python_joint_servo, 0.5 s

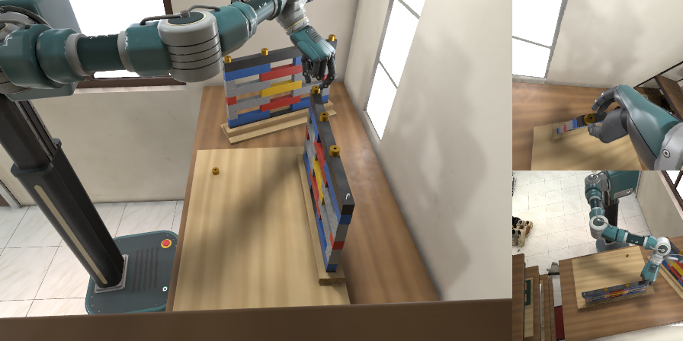R joints 94 16 -93 69 57 -94 96, 692 -59 316, 1 0 -100, 71 -70 0, 27, tips 15 26 124, 24 69 126, 6 68 125, -10 40 65, -21 39 58. Torso joints 767. Base. Camera 417 -797 743, 11 71 -70, 99 -17 -2
arm.servo_j([1.646, 0.274, -1.621, 1.197, 1.001, -1.643, 1.678])
arm.gripper.move(0.027)
arm.move_thumb(0.015, 0.026, 0.124)
arm.move_index(0.024, 0.069, 0.126)
arm.move_middle(0.006, 0.068, 0.125)
arm.move_ring(-0.010, 0.040, 0.065)
arm.move_little(-0.021, 0.039, 0.058)
torso.move(0.767)
base.move(0.000, 0.000, 0.000)

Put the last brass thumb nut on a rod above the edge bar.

arm.servo_j([1.674, 0.277, -1.628, 1.207, 1.025, -1.655, 1.677])
arm.gripper.move(0.033)
arm.move_thumb(0.015, 0.023, 0.124)
arm.move_index(0.024, 0.071, 0.126)
arm.move_middle(0.006, 0.070, 0.125)
arm.move_ring(-0.010, 0.040, 0.066)
arm.move_little(-0.021, 0.039, 0.060)
torso.move(0.770)
base.move(0.000, 0.000, 0.001)
